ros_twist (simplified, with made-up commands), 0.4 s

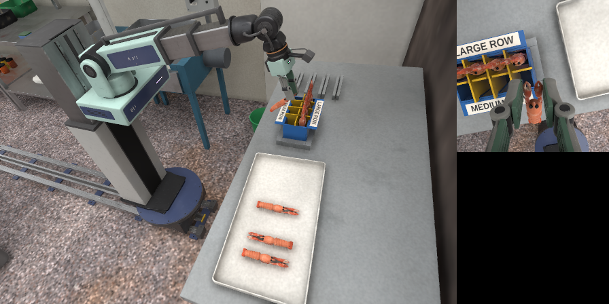R 767 26 244, 31 -2 -95, -18 -98 -3, 21. Base. Camera 929 -712 799, -35 59 -73, 92 37 -15

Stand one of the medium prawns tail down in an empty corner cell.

twist: {linear: {x: -0.027, y: 0.218, z: 0.039}, angular: {x: -0.02, y: -1.11, z: 0.07}}
gripper: {position: 0.017}
cmd_vel: {linear: {x: 0.000, y: 0.000}, angular: {z: 0.000}}
